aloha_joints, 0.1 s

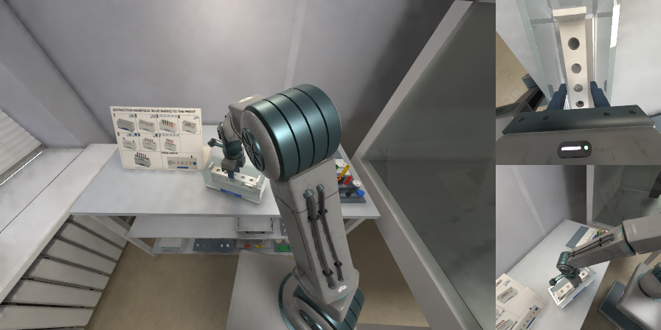R joints -56 24 -21 108 11 50 130, 428 297 96, 0 0 -100, 98 -18 0, 46. Torso joints 480. Base. Camera 2 164 640, 66 12 -74, 17 -98 0
[-0.974, 0.416, -0.367, 1.880, 0.187, 0.879, 2.272, 0.42, 0.480, 0.000, 0.000, 0.000]

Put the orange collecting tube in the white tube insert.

[-0.987, 0.364, -0.380, 1.837, 0.159, 0.969, 2.295, 0.42, 0.480, 0.000, 0.000, 0.000]
